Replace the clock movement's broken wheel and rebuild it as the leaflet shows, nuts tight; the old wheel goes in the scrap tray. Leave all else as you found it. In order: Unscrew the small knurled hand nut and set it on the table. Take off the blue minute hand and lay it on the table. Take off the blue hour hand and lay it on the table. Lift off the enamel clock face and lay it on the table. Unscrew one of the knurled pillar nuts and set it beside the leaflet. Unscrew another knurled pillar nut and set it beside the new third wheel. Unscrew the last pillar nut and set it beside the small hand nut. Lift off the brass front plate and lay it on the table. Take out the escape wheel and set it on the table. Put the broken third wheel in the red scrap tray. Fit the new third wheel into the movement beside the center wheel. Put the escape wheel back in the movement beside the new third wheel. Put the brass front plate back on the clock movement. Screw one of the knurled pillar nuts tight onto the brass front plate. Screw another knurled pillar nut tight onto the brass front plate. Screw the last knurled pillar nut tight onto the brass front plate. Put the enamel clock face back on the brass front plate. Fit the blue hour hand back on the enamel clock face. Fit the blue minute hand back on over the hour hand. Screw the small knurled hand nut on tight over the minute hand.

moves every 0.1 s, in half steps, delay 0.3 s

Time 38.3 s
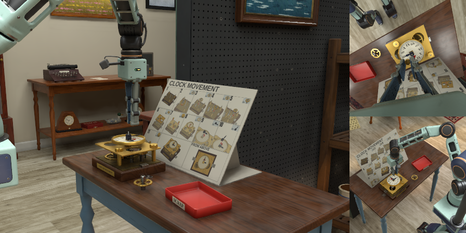C511 R469555531500600500457500590017e457448453

R583528436500542498500
R584530433500544498500e519516468
R584530433500544500500
R584528433500544500500
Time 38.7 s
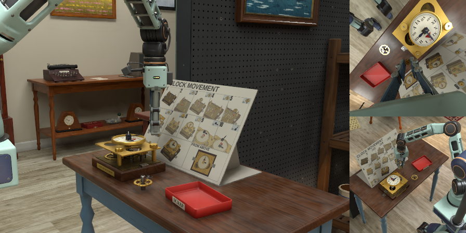C511 R488561517500600500488500599017e459449446

R583528436500544498500
R585530435500544498500
R584530433500544498500
R583530436500544498500
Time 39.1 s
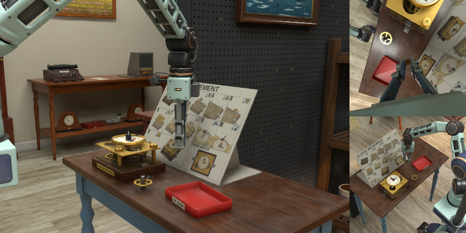C511 R504567504499600501518500598017e464453439

R585528435500544498500
R583528436500542500500
R581530436500542500500
R575534441500540498500
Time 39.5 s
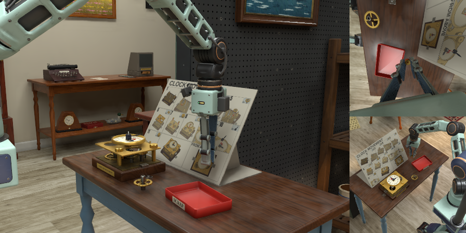C511 R525574488500600500554500584017e469460435

R559544454500530498500
R538554472500520498500
R518550489
R504540497
